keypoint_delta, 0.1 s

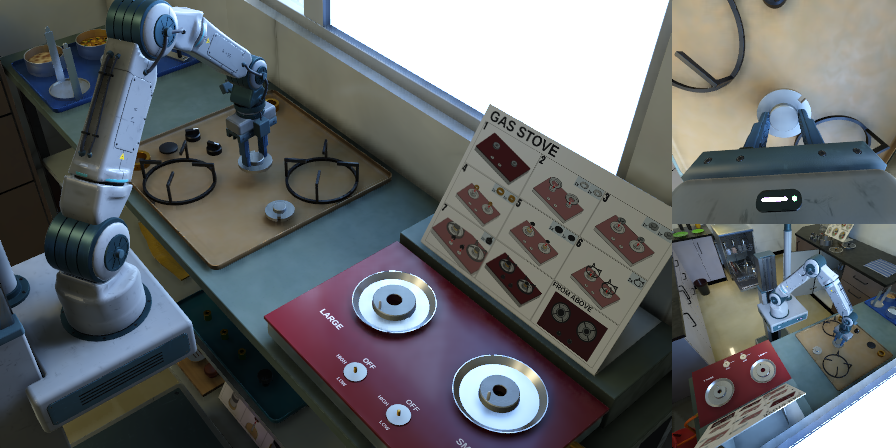R -190 1044 1428, 0 100 0, 68 0 73, 41. Base. Camera 1114, 0 66 75, 100 0 0

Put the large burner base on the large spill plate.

R522492468514500501486501496 B500500500
